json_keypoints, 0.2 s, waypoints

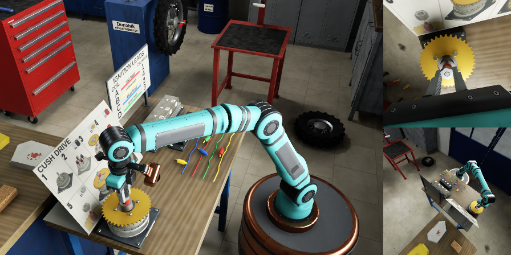R 898 101 148, 0 0 -100, -64 -77 0, 26. Base. Camera 977 917 1055, -28 -73 -62, -93 36 0
{"arm": {"points": [897.6, 101.2, 267.8, 912.6, 119.0, 147.8, 882.8, 83.4, 147.8]}, "base": [0.0, 0.0, 0.000]}

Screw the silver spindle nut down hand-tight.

{"arm": {"points": [897.2, 100.5, 267.3, 905.2, 106.9, 147.3, 889.3, 94.0, 147.3]}, "base": [-0.1, 0.0, 0.000]}
